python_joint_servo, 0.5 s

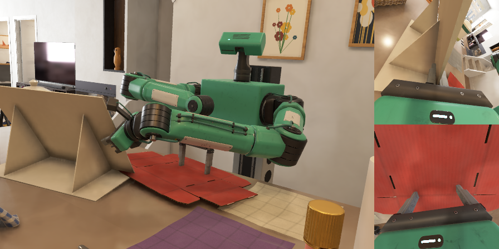R joints 99 1 -94 95 -84 85 -93, 474 133 936, 5 0 -100, 11 -99 1, 99. L joints 83 29 -71 63 132 -62 -29, 761 56 1054, 7 -91 -41, -82 -29 49, 5. Torso joints 549. Base. Camera 1220 814 1286, -70 -68 -20, -70 71 6
right.servo_j([1.730, 0.015, -1.645, 1.657, -1.470, 1.492, -1.620])
right.gripper.move(0.099)
left.servo_j([1.449, 0.498, -1.238, 1.104, 2.311, -1.090, -0.514])
left.gripper.move(0.005)
torso.move(0.549)
base.move(0.000, 0.000, 0.000)

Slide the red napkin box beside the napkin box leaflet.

right.servo_j([1.699, 0.015, -1.659, 1.650, -1.469, 1.475, -1.643])
right.gripper.move(0.100)
left.servo_j([1.450, 0.461, -1.233, 1.025, 2.331, -1.167, -0.563])
left.gripper.move(0.000)
torso.move(0.548)
